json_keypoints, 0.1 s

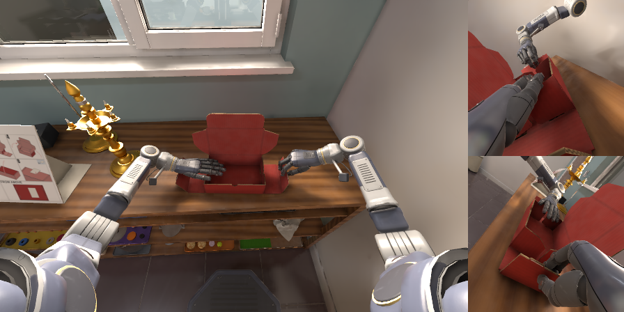R 502 -217 52, 5 31 -95, 14 94 31, 0, tips 21 54 119, 23 65 127, 4 68 122, -10 41 66, -21 39 60. L 494 124 2, -10 -48 -87, -3 88 -48, 28, tips 50 -105 74, 27 -143 97, 4 -154 102, -18 -145 97, -40 -123 85. Base. Head 0 50. Camera 108 0 632, 64 0 -77, 0 -100 0
{"right": {"points": [495.8, -253.9, 166.0, 500.2, -226.3, 48.9, 503.1, -207.6, 55.1], "thumb": [21.5, 53.8, 119.1], "index": [22.5, 64.9, 126.5], "middle": [4.4, 68.2, 121.5], "ring": [-9.9, 40.6, 65.8], "little": [-21.4, 38.6, 59.9]}, "left": {"points": [506.3, 181.4, 106.7, 493.8, 145.4, -9.6, 495.1, 103.1, 13.2], "thumb": [50.3, -105.4, 74.4], "index": [26.6, -143.3, 96.9], "middle": [4.3, -153.7, 102.1], "ring": [-17.6, -144.7, 97.4], "little": [-40.0, -122.6, 85.1]}, "base": [0.0, 0.0, 0.000], "head": [0.001, 0.872]}

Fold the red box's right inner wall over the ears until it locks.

{"right": {"points": [497.0, -247.2, 172.2, 501.0, -223.2, 54.3, 504.1, -204.2, 59.9], "thumb": [18.0, 71.8, 106.0], "index": [20.6, 50.0, 121.6], "middle": [4.9, 54.5, 114.9], "ring": [-9.9, 40.7, 65.8], "little": [-21.2, 38.6, 60.0]}, "left": {"points": [509.0, 180.3, 100.5, 494.1, 145.8, -16.0, 496.1, 103.1, 6.4], "thumb": [48.6, -105.2, 75.6], "index": [26.7, -143.4, 96.7], "middle": [4.1, -152.9, 101.9], "ring": [-17.2, -144.1, 97.9], "little": [-41.0, -120.7, 87.5]}}
